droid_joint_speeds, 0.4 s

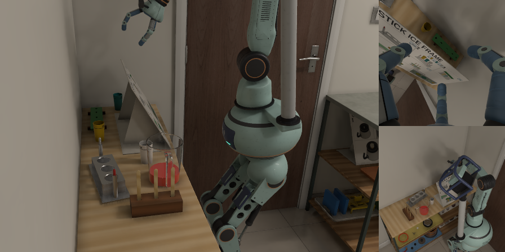R joints 12 -17 116 7 39 60, 426 -74 417, 56 -7 -83, 19 -96 21, 94, tips 0 -60 147, 45 26 147, -45 26 147. Torso joints 269. Base. Camera 576 1390 697, -22 -89 -41, -97 23 3

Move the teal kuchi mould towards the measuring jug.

[0.32, 0.61, -0.54, -0.15, 0.42, -0.05, 0.50, 0.000, 0.028, 0.000, -0.014, -0.008, 0.000, 0.013, -0.008, 0.000, 0.000, 0.000, 0.000, 0.000]
